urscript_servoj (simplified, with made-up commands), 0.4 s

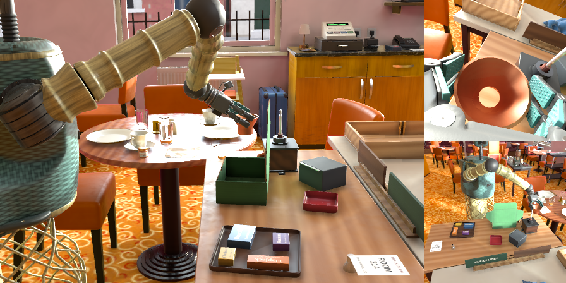R joints 117 1 53 97 -121 -76 -56, 840 126 956, 80 -26 -55, -32 -95 -1, 97. Torso joints 580. Base. Camera 18 -1481 1408, 37 88 -29, 92 -39 -2
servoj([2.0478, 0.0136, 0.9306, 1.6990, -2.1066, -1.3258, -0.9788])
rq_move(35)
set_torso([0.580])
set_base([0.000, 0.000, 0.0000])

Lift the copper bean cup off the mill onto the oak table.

servoj([1.9545, -0.0056, 0.8727, 1.6895, -2.2115, -1.2920, -0.9111])
rq_move(46)
